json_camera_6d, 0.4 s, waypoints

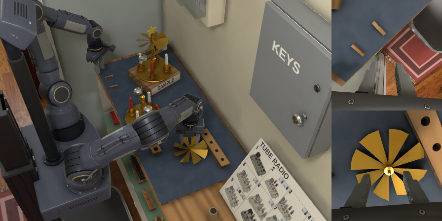R 100 128 1672, 2 69 73, 100 2 -5, 51. L -317 -203 1920, 2 69 73, -44 66 -61, 27. Base. Camera 1386, -3 -69 -73
{"right": {"position": [0.100, 0.128, 1.672], "rotation": [0.053, -0.726, 0.685, 0.998, 0.021, -0.054], "gripper": 0.051}, "left": {"position": [-0.317, -0.203, 1.920], "rotation": [0.897, 0.307, -0.318, -0.441, 0.658, -0.610], "gripper": 0.027}, "base": [0.000, 0.000, 0.000]}

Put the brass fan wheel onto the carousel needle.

{"right": {"position": [0.103, 0.133, 1.674], "rotation": [0.053, -0.726, 0.686, 0.998, 0.020, -0.056], "gripper": 0.051}, "left": {"position": [-0.317, -0.203, 1.920], "rotation": [0.897, 0.307, -0.318, -0.441, 0.658, -0.610], "gripper": 0.027}, "base": [0.000, 0.000, 0.000]}
